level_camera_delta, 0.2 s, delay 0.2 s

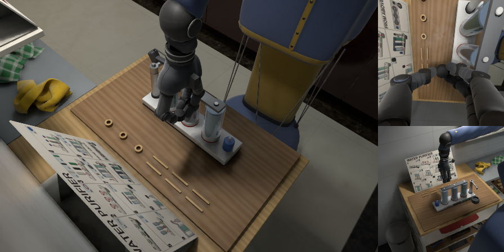R -5 564 440, 0 100 -2, 67 2 74, 17, tips 0 -20 175, 15 20 177, -15 19 177. Camera 760, 3 82 58, 100 -4 0

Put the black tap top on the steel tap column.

R455460607502499499485t500522490i500483493m500484494
